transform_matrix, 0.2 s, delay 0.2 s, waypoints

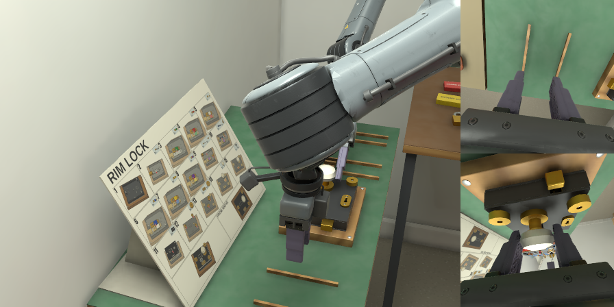R 291 -65 83, 1 72 -69, -100 1 0, 47. L 283 250 130, 0 0 -100, 0 -100 0, 40. Base. Camera 124 1078 826, 27 -81 -52, -95 -31 -2
right matrix: -0.003 -1.000 0.008 0.291 -0.694 0.008 0.720 -0.065 -0.720 -0.004 -0.694 0.083; gripper: 0.047
left matrix: 1.000 0.001 0.002 0.283 0.001 -1.000 0.000 0.250 0.002 0.000 -1.000 0.130; gripper: 0.040
base: 0.000 0.000 0.000

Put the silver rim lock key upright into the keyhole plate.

right matrix: -0.005 -1.000 0.008 0.291 -0.693 0.010 0.721 -0.096 -0.721 -0.002 -0.693 0.114; gripper: 0.057
left matrix: 1.000 0.001 0.002 0.283 0.001 -1.000 0.000 0.250 0.002 0.000 -1.000 0.131
